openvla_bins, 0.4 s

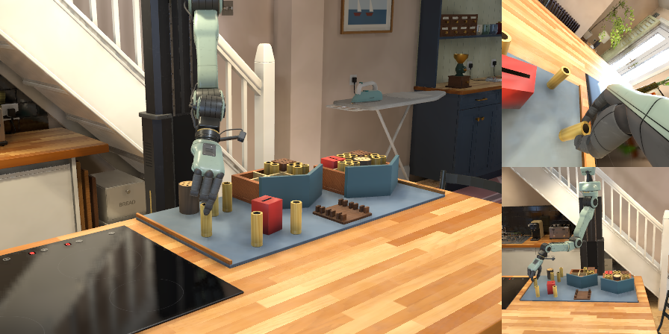R -115 98 1520, -20 96 21, 16 25 -96, 13, tips 20 34 149, 20 80 150, 8 52 90, -13 48 80. Base. Camera 1494, 0 -97 -25

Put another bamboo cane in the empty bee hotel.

128 123 127 128 128 128 0 128 132 127 129 124 128 128 128 123 128 128 124 128 128 128
